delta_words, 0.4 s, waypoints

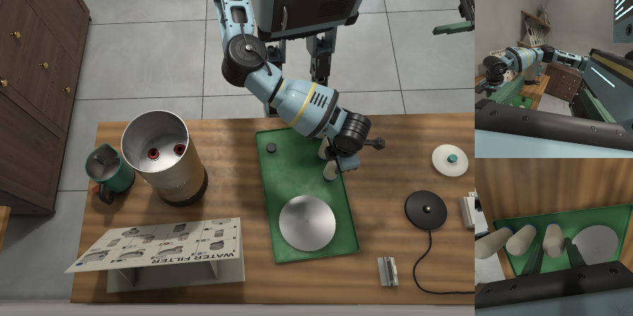R 226 1005 371, 0 100 0, 23 0 -97, 42. L 408 678 627, -99 9 -11, -12 -13 99, 110. Base. Camera 1148, -6 93 36, 100 6 0

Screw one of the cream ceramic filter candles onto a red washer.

R left 79 up 97 near 7 tipnear 19 ccw 12 tipleft 6 close 10 L away 1 tipaway 0
